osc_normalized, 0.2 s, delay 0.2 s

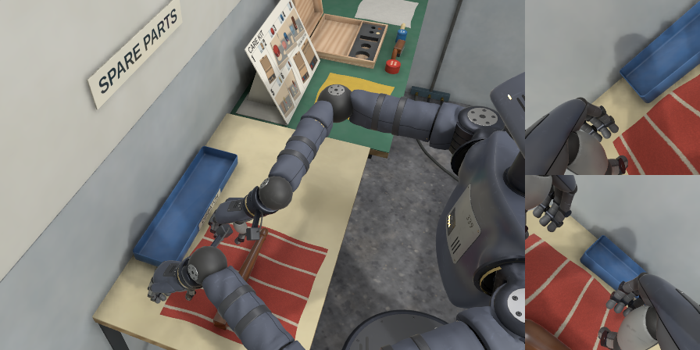R 611 -44 72, 3 -1 -100, 99 -16 3, 28, tips 15 27 124, 21 69 125, 4 71 125, -13 72 121, -28 74 109. L 697 119 73, -2 0 -100, -96 28 2, 34, tips 15 -22 124, 21 -71 125, 4 -71 125, -12 -72 122, -28 -74 109. Base. Camera 437 611 1015, 10 -68 -73, -99 -14 0

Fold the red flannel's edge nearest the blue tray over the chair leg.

[0.065, -0.142, -0.139, 0.009, 0.018, 0.001, 0.30, 0.000, 0.000, 0.000, 0.000, 0.000, 0.000, 0.000, 0.000, 0.000, 0.000, 0.000, 0.000, 0.000, 0.000, 0.000, 0.004, -0.009, -0.119, 0.000, 0.000, 0.000, 0.30, 0.000, 0.000, 0.000, 0.000, 0.000, 0.000, 0.000, 0.000, 0.000, 0.000, 0.000, 0.000, 0.000, 0.000, 0.000, 0.000, 0.000, 0.000]
